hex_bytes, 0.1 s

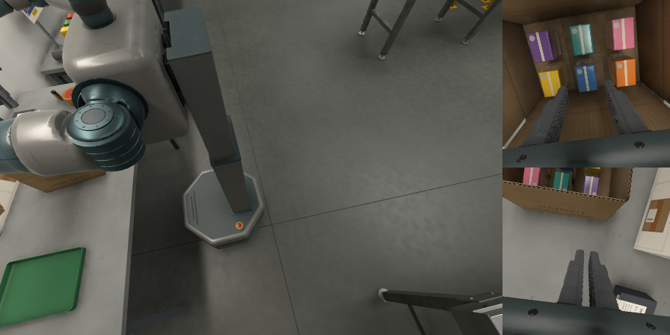R -1020 582 641, 9 96 -25, -94 1 -34, 8. L -872 663 450, 0 100 1, 94 0 33, 54. Base. Camera 840, -5 88 48, 100 5 0

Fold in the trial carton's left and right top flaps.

8CE86C8178037EF7E2E948178256DE8148187E3AA7800800800
